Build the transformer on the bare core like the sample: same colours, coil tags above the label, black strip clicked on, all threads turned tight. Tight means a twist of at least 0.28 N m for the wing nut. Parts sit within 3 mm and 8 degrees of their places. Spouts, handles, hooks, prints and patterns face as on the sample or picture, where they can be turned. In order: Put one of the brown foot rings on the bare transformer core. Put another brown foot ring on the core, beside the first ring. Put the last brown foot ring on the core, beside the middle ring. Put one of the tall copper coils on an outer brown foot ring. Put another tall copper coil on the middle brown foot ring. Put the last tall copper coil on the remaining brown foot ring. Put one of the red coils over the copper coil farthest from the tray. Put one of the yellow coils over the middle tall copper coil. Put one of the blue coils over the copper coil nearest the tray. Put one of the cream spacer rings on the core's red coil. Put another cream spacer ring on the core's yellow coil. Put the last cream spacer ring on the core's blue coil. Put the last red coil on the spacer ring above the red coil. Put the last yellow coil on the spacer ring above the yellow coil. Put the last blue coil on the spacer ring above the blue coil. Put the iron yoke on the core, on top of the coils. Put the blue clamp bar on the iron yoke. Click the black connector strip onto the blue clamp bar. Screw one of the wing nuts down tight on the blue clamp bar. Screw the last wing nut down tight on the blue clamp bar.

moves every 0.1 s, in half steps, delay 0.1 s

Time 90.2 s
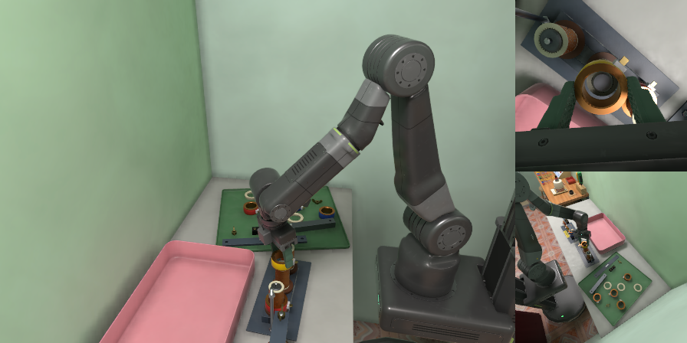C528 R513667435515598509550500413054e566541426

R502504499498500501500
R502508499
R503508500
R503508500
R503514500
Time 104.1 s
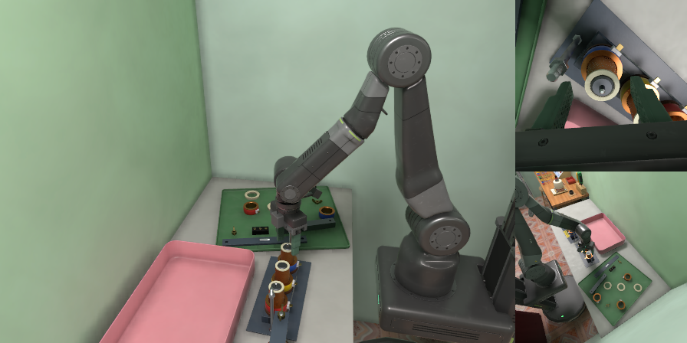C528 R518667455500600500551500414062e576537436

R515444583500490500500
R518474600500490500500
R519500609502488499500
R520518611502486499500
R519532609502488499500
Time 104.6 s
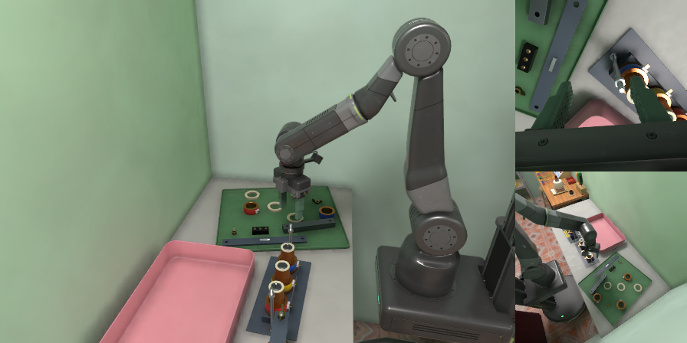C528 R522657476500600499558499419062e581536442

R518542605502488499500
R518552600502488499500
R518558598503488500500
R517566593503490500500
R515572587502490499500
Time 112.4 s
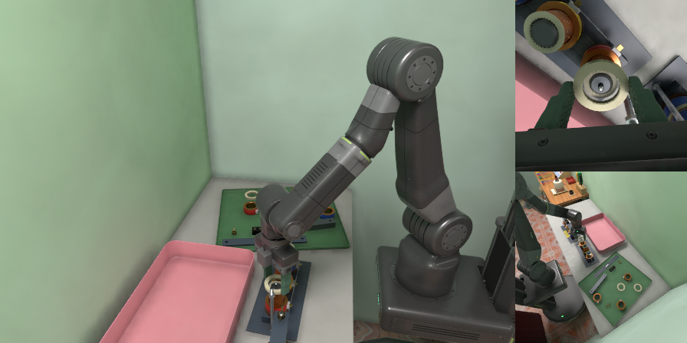C528 R508672416500600500558499418058e566541420

R502516499
R502522499
R501534502
R501542502
R501538502
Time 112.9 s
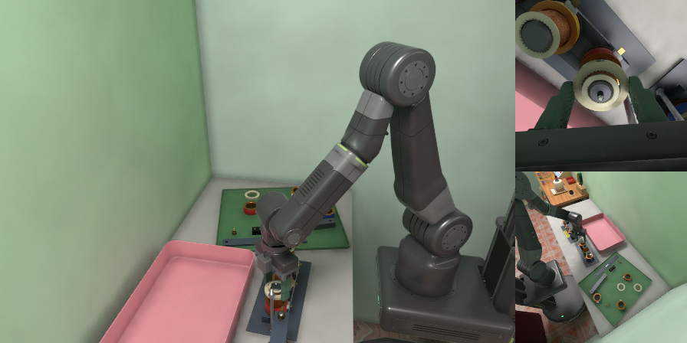C528 R508678416500600500558499418058e560544418

R503528500
R503514500
hold
hold
R501500502500500503510
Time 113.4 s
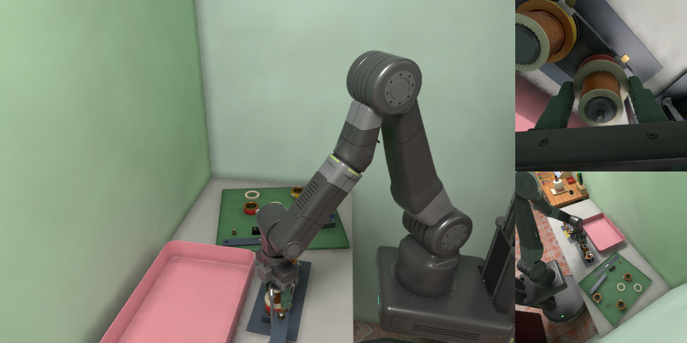C528 R508683416500600500558499418058e557546417

R501500502501500502507
R501498502500500500500
hold
hold
hold
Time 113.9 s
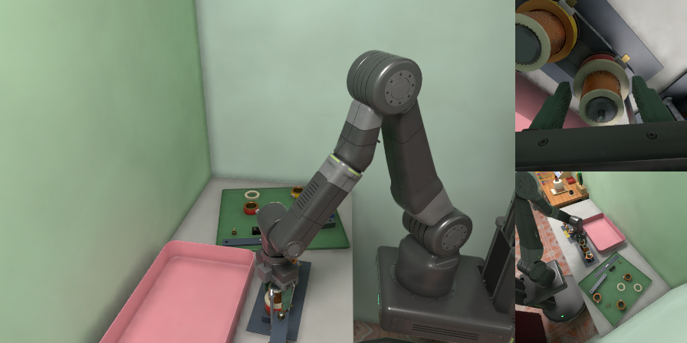C528 R508683416500600500558500418065e557546417

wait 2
R503470500
R501440502
R502414513
R504406529
R503416559
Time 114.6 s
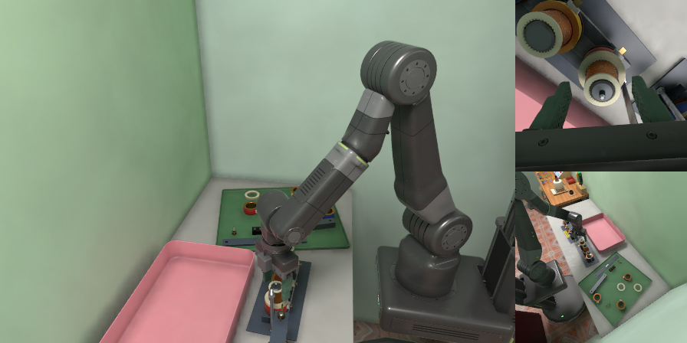C528 R508670418500600499558500418065e570540422

R504438585500500500509
R505458604
R506472611
R505482614
R504490615
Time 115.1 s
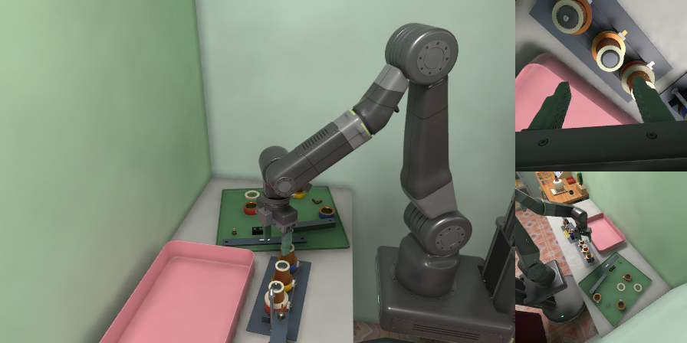C528 R509657442500600499558499418074e578536433

R504496615
R505502614502498499500
R505506614
R505510614
R504514615503500500500
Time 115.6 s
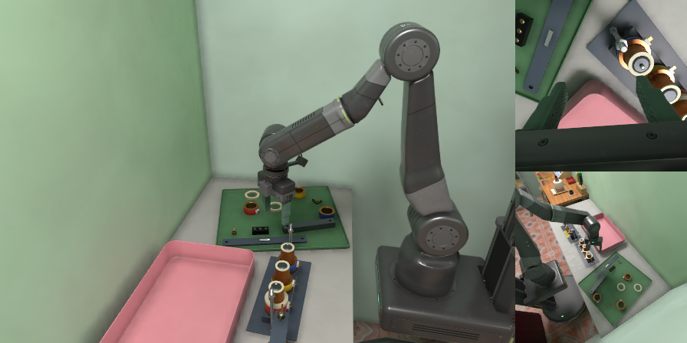C528 R510656473500600499558499419074e573538443

R504518615
R504522613
R506526611
R504530610
R504534610
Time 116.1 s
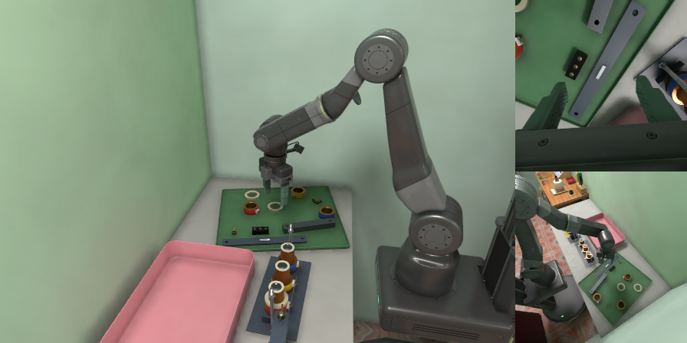C528 R511661500500600499559499419074e566543455

R505540607
R504546603
R505554597503498500500
R505562590
R503574576
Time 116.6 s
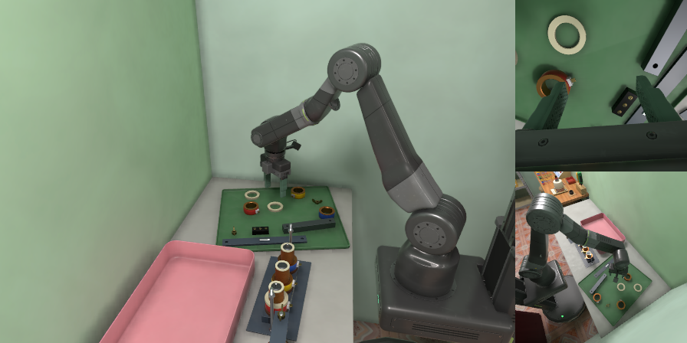C528 R512672528500600499559500419074e557553474

R503582559
R503574535
R502556513
R501528502
R500508497
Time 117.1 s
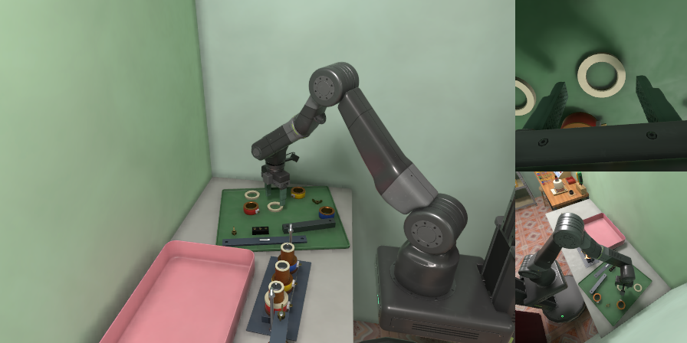C528 R513691542500600500559500419074e549567487

R500498497
hold
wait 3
R499496496
hold
hold
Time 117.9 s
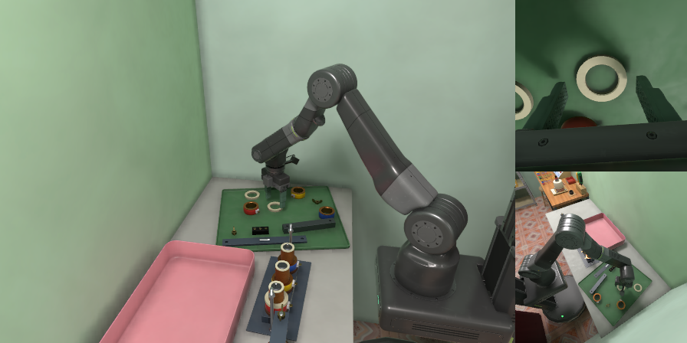C528 R513693541500600500559500419074e548567487

hold
R503510498
R503522498499500498500
R502524499
R502518499500500500460
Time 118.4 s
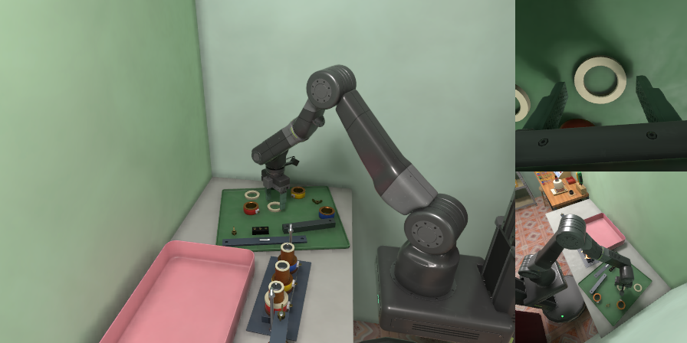C528 R513696541500600500559499419074e547570489

R502510499501500502460
R502506499500500500460
hold
R500500497500500500460
R500500497501500502490
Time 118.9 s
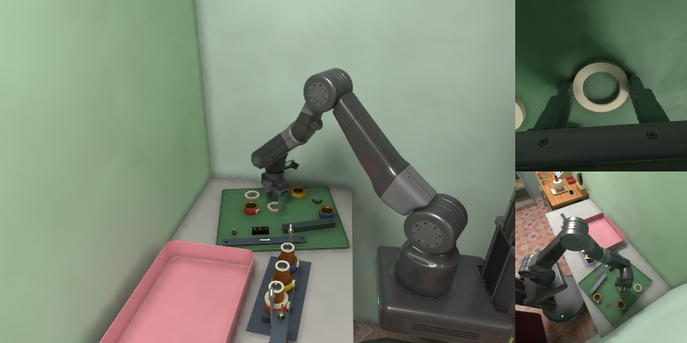C528 R513698542500600500559499419059e546571490

R500500497500500500490
R500500497500500500490
hold
hold
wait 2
R502470496
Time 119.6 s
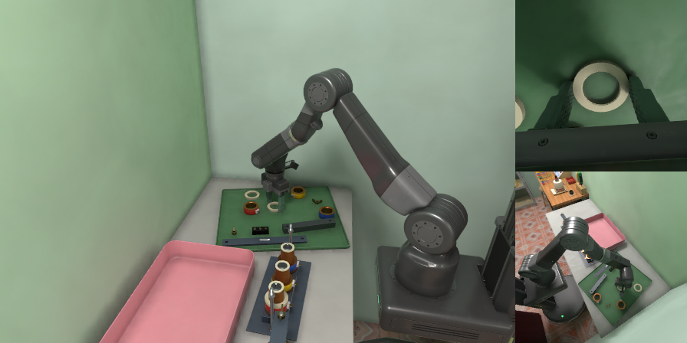C528 R513698541500600500559500419059e546571489

R501440492
R501416474
R501408453
R503412432
R502422417
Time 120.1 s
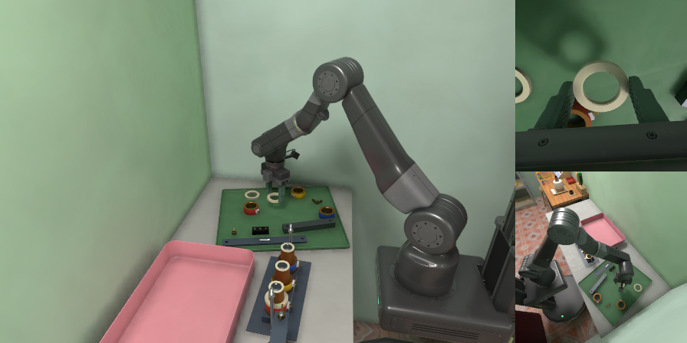C528 R513683536500600500559500419059e552560481

R503434407
R501442401500502500500
R502450396
R501456394
R502464393
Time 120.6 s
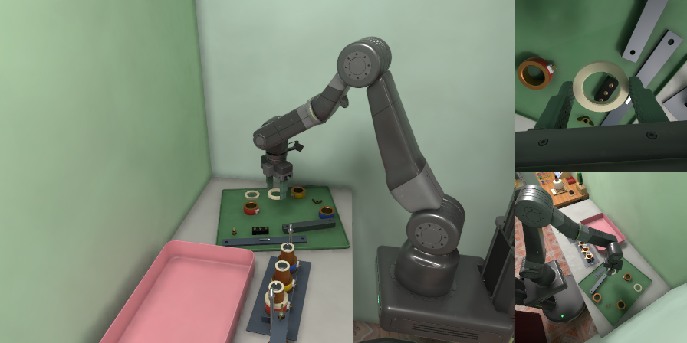C528 R513665509500600501558501419059e564544459

R504468392
R503474390
R502478388
R500482387
R500486387
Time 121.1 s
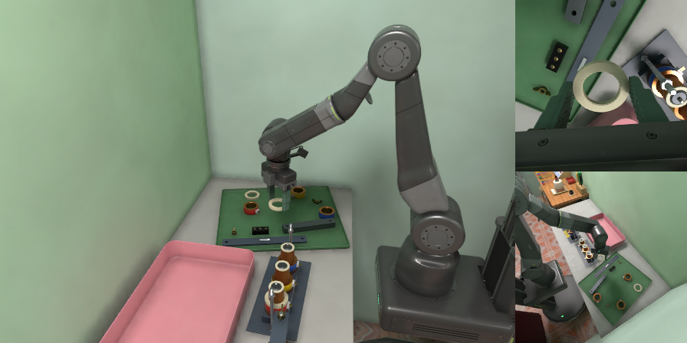C528 R513658483500600501559501419059e572539446

R502494388
R502500388497502500500
R502508388
R500520390
R501538398
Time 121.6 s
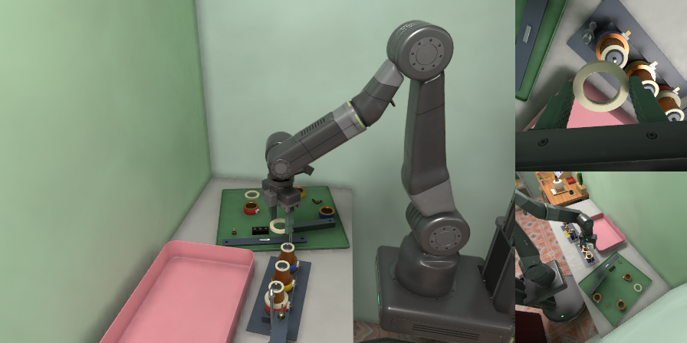C528 R513658450500600500558500418059e579536433

R500552414
R501556446
R500552476
R501532494
hold
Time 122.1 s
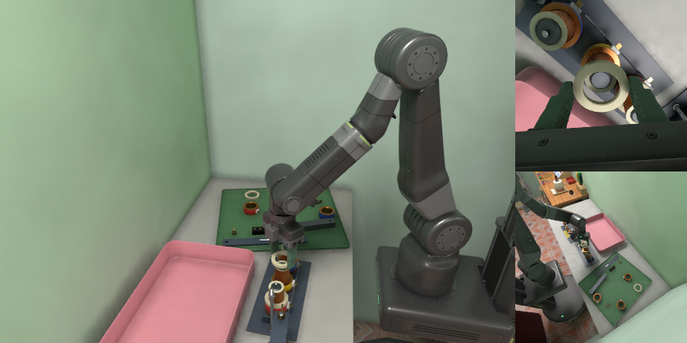C528 R513669435500600500558500418059e571539428

hold
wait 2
R500500500
R498500501
R500502503
hold
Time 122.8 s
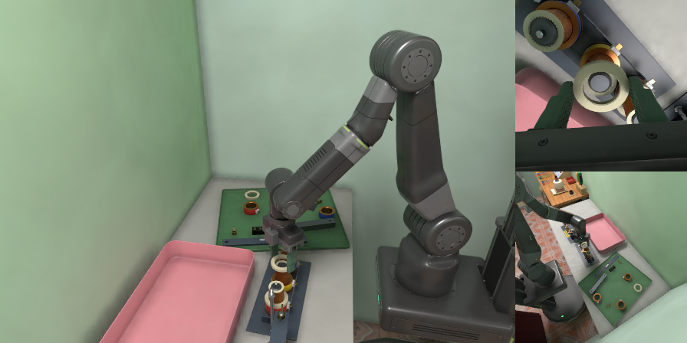C528 R513671435500600500558500418059e569539428

hold
hold
R503502500
R503506500
R503508500
R501510502
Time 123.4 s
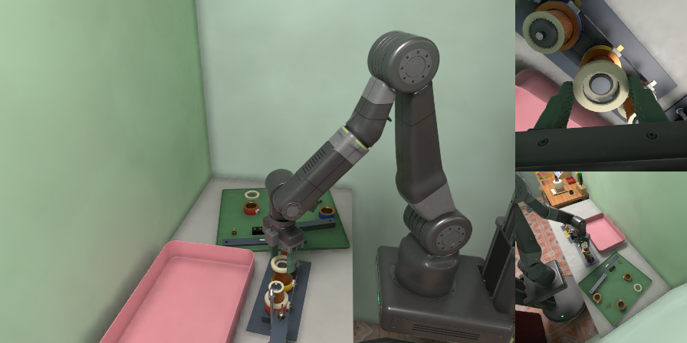C528 R513672435500600500558500418059e568540428

R501516502
R503524500
R503536500
R500542500
R500536500
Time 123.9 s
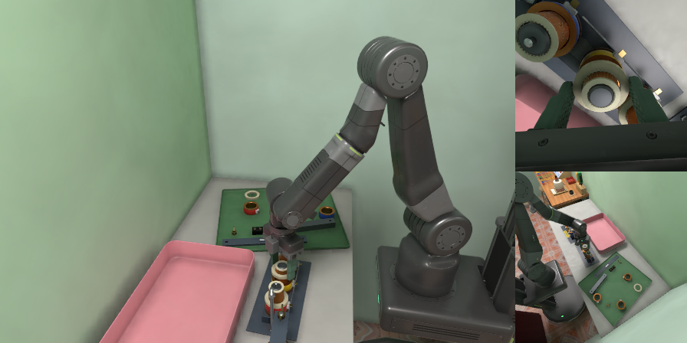C528 R513680435500600500558499418059e561543427

R502526499
R503514500
hold
hold
R501500502500500500510
R501500502500500500506
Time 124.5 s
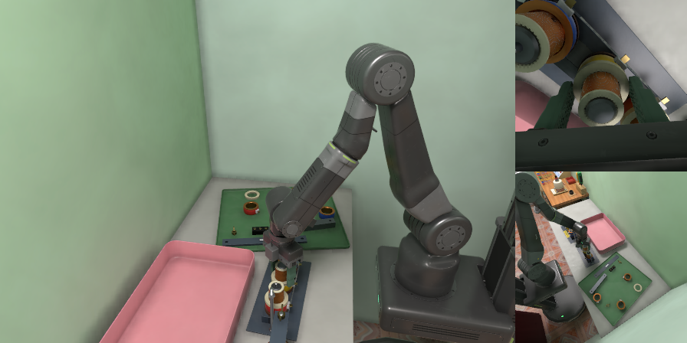C528 R513684435500600500558500418059e558545426

hold
hold
R502498499
hold
hold
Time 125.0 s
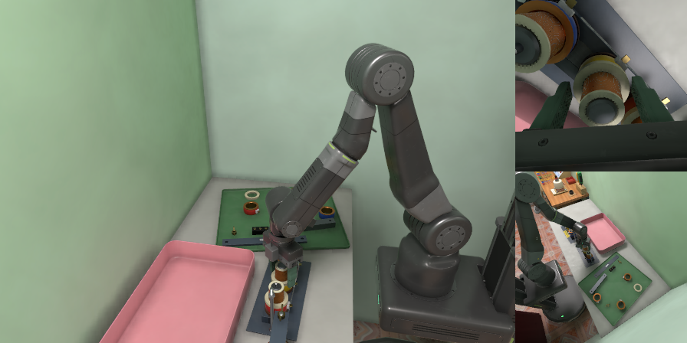C528 R513684435500600500558499418065e558545426

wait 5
R503498500
hold
hold
hold
R501472502
R502444503
R501418509
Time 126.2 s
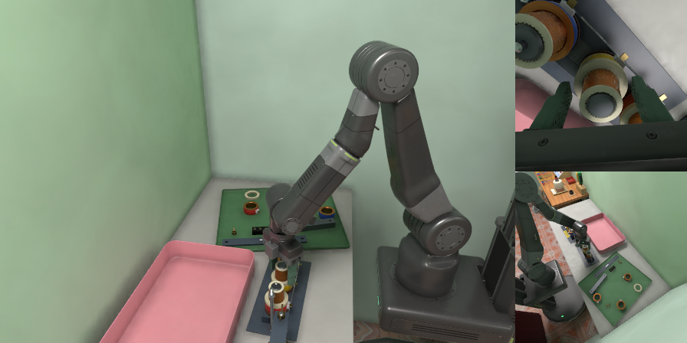C528 R513678435500600500558500418065e563542427

R498408518
R494418546500496500500
R489436574500494500507
R483458593500492500500
R481472602500492500500
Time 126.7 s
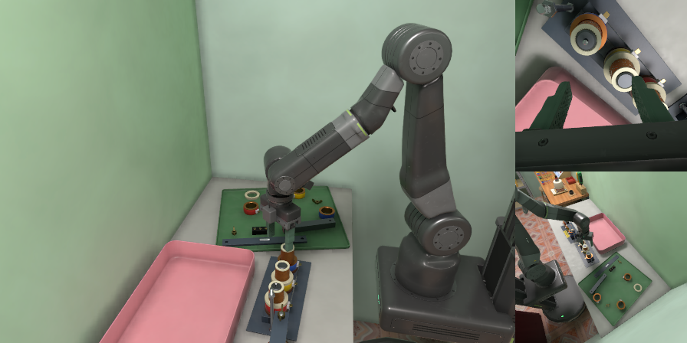C528 R511659450500600499561499421065e576537434

R482484606502492499500
R482492606503492500500
R482500606503490500500
R482504606501490502500
R483508603500492500500
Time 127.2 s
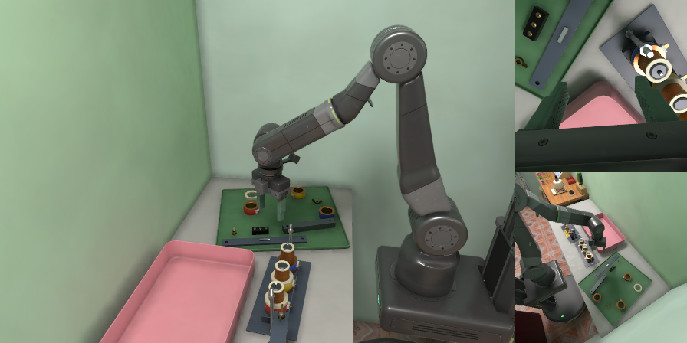C528 R506657478500600499567500426072e569540444

R483512603502492499500
R483514603503492500500
R483516603501492502500
R483518603501492502500
R483522603502492499500
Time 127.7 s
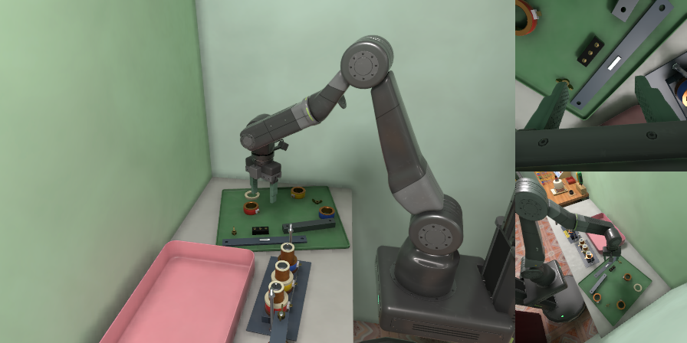C528 R501661506500600499573500431072e558547459

R484524602502492499500
R483526600501492502500
R484528598501492502500
R484530598501492502500
R484536598503492500500
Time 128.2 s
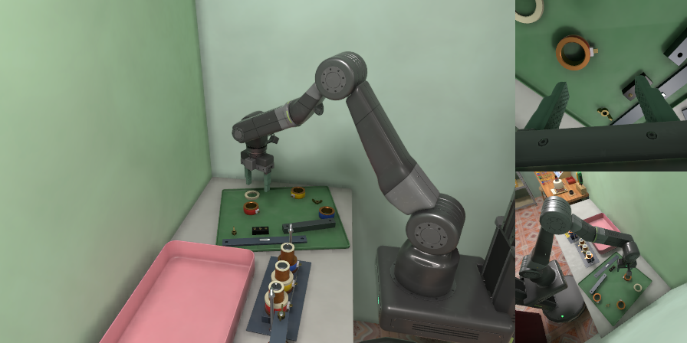C528 R496669533500600499578500437072e549560476

R484540595503492500500
R485544592501492502500
R485548589500492500500
R487558578500494500500
R488564565501494502500
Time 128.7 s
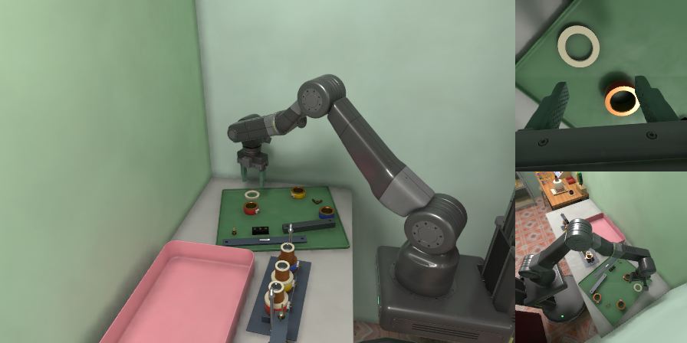C528 R492682558500600499582499443072e541579493

R493560542
R498548518
R501526504
hold
hold
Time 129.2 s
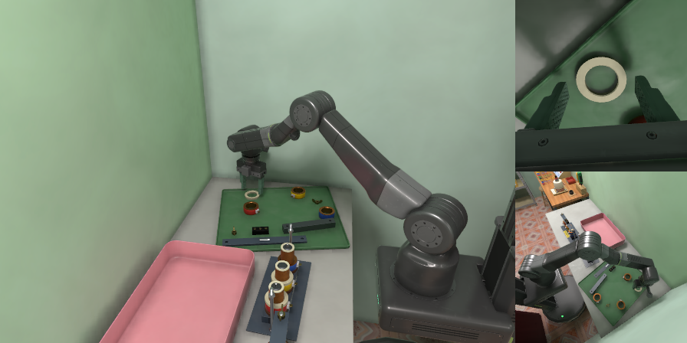C528 R491693564500600500583500444072e538588498

hold
hold
hold
R501496494
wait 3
R500510497
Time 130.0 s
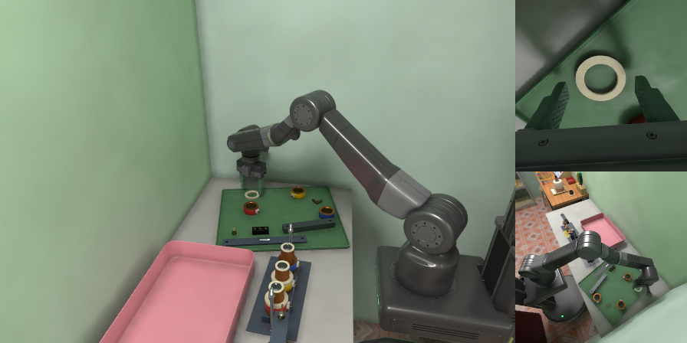C528 R491693563499600500583500444072e538588498

R500522497502500499500
R500524497
R500518497500500500460
R502510499500500500460
R502506499500500500460
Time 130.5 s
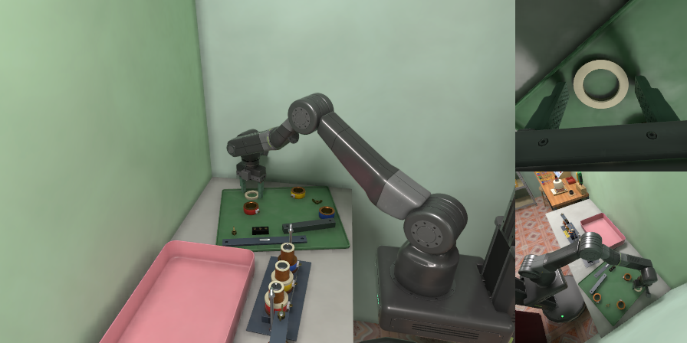C528 R490698563500600500583500444072e537591499

R502500499500500500460
R500500497500500500490
R500500497500500500490
R500500497500500500490
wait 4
R504472492
R506446481
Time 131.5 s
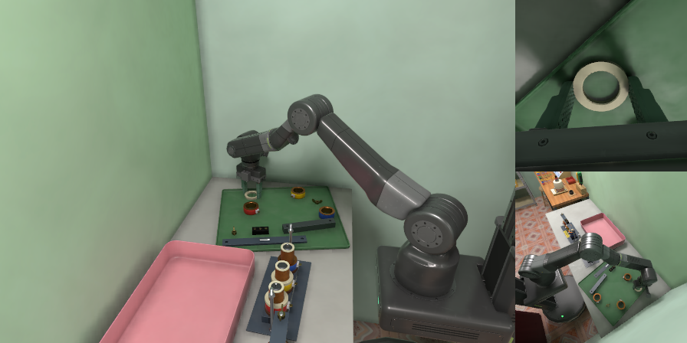C528 R491698563500600500583500444057e537589498

R512426455
R519426427
R522430411
R525438404
R525446401
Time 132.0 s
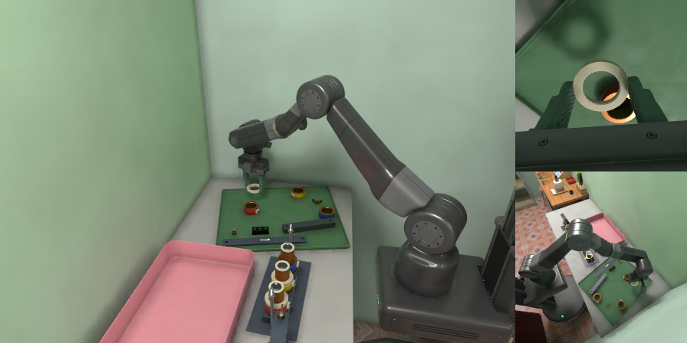C528 R494680547500600501583500444057e544569484

R527450400
R527452397
R526454395
R526458395
R526462395
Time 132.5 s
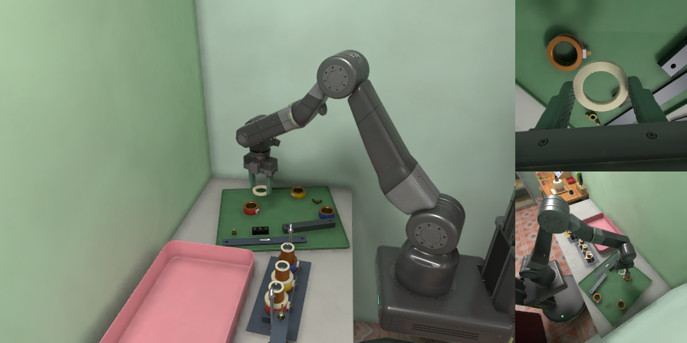C528 R501668520500600501583500444057e555551466

R528464394
R529466393500502500500
R529470393
R528474391
R528478391497500500500
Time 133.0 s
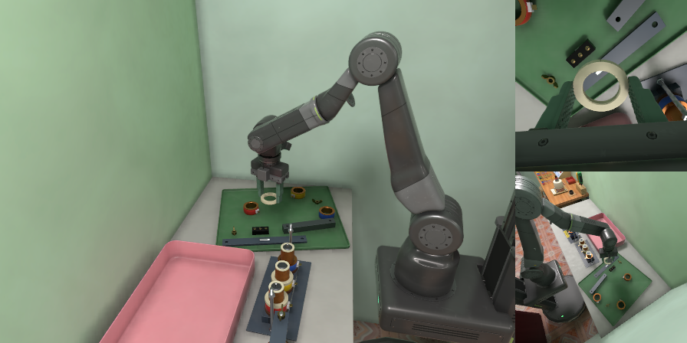C528 R508659492500600501582501443057e568541449

R528482391
R529490389
R528502391
R527524400
R522542413
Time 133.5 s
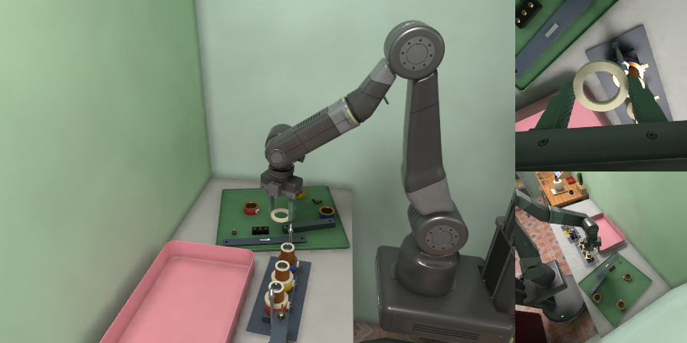C528 R515657463500600501582500443057e579536437

R512552445
R505550477
R502532496
hold
hold
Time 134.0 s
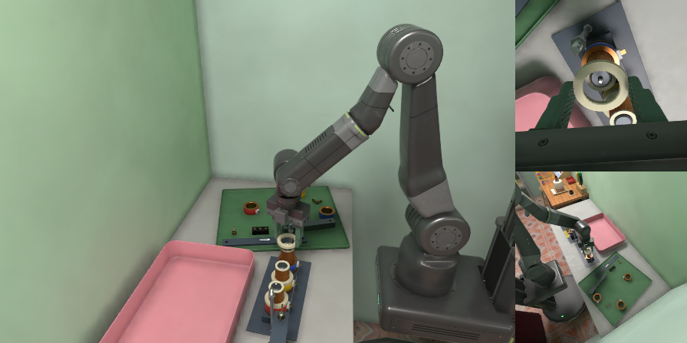C528 R518668453500600500582500443057e573538435

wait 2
R500500500
hold
R501500502
R501500502
hold
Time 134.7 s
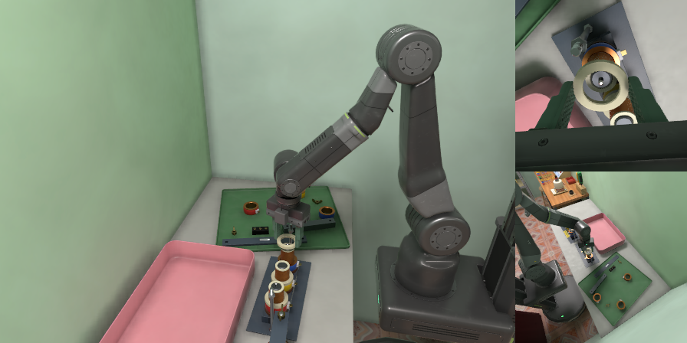C528 R518668454500600500582500443057e573538435

hold
R502508499500502500500
R502518499
R503518500
R503512500
R500508500501500502500
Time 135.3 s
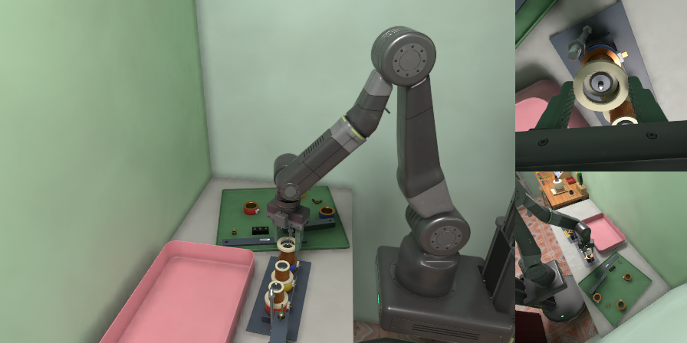C528 R518671454500600500582500443057e570539435

R500510500
R503516500
R503524500
R500534500
R500542500
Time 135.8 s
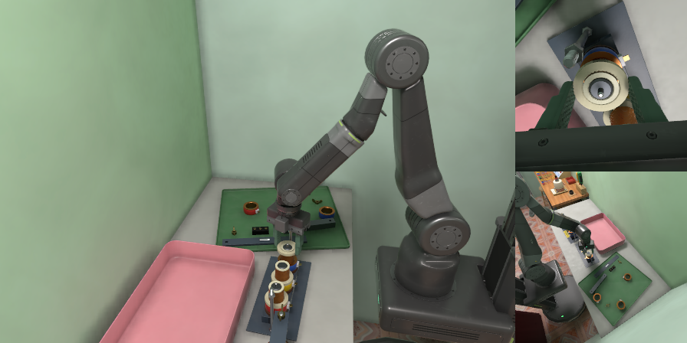C528 R518676454500600500582500443057e565541436

R502538499
R503528500
R503514500
hold
hold
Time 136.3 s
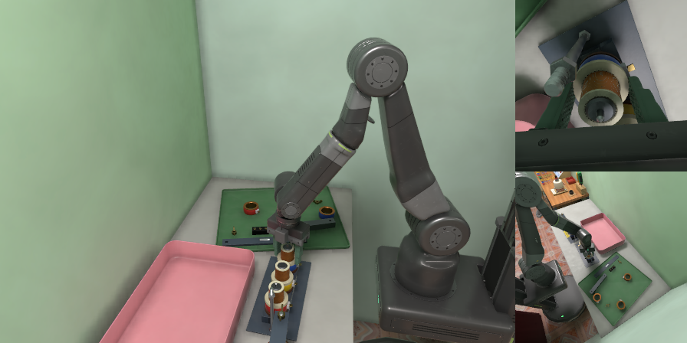C528 R518684454500600500582500443057e559544436

R500500500500500500510
R500500500500500500508
hold
hold
hold
hold
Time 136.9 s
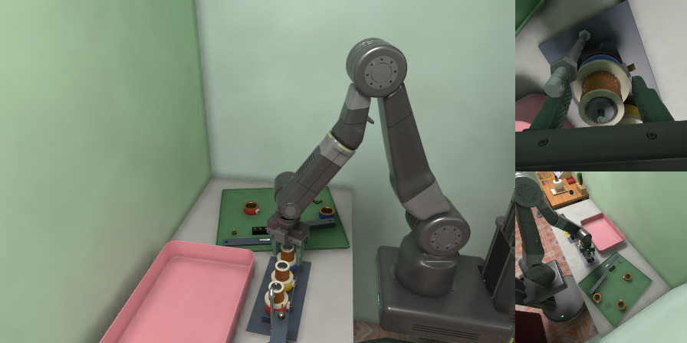C528 R518684454500600500582500443065e559544436

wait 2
R502470499
R501440502
R502412506500498500500
R496402515500496500500
R487408541500490500500
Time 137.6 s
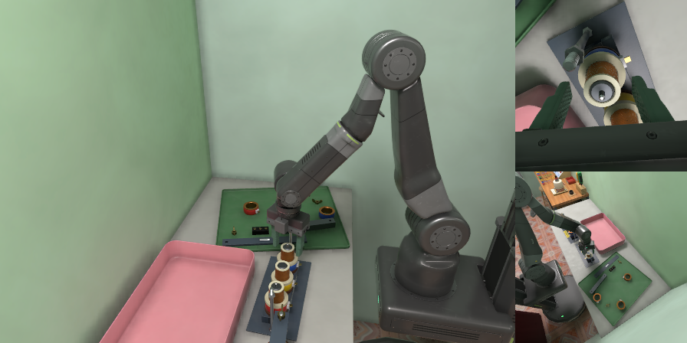C528 R518670454500600500582500443065e574538436

R477426568500484500506
R471454590500480500500
R467478602500476500500
R465496606500474500500
R465508606502476499500
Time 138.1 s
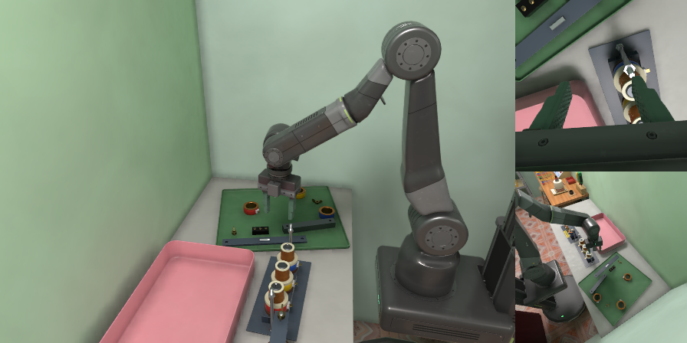C528 R511656473499600500590500456070e575537442

R465518603502476499500
R467526602500476500500
R467530602501476502500
R468534599503476500500
R468540596503476500500
